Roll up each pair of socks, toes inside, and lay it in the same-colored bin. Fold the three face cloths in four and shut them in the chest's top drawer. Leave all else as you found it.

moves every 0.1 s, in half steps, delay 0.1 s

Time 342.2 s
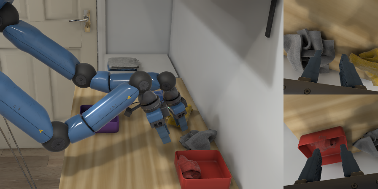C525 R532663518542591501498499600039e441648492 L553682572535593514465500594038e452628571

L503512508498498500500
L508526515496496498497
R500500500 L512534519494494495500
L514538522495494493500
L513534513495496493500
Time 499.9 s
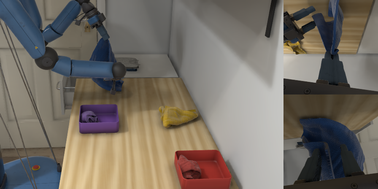C525 R468674676477550583404500473040e408624605 L464627692551586494515497599003e376631698

R500500500500500500488
hold
R500498500
hold
hold
R500500500500500500488
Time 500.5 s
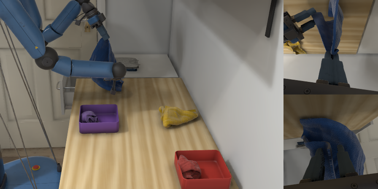C525 R469674676477550583404500473028e408624605 L464627692551586494515497599003e376631698

hold
hold
hold
R498500500500500500492
hold
R500498500500500500497
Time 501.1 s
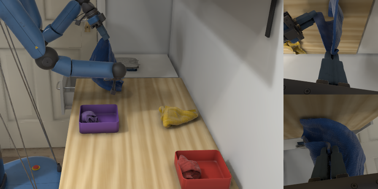C525 R468674676477550583404500473007e408624605 L464627692551586494515497599003e376631698

hold
hold
hold
hold
R500500498500500500490
hold
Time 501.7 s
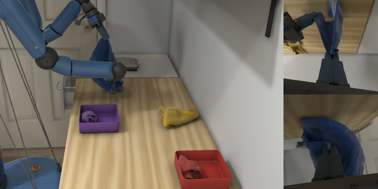C525 R469674676477550583404500473003e408624605 L464627692551586494515497599003e376631698

hold
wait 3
R497496494497500496500 L498498502504504499500
R496490483491502493500 L495498505508512497500
R495482475485504490500 L491498509511520495500
R494476469482506486500 L489498511513524492500
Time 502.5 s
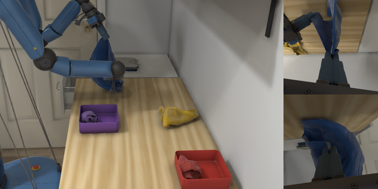C525 R468672674480555581403503474003e404626603 L463627693552585495522493597003e374632699

R492474467482506484500 L489498511515526490500
R492472469482506484500 L489500511515528492500
R494472471482506484500 L491500511515528492500
R493472473480506483500 L490500513515528492500
R491470477480506485500 L491500511515528492500
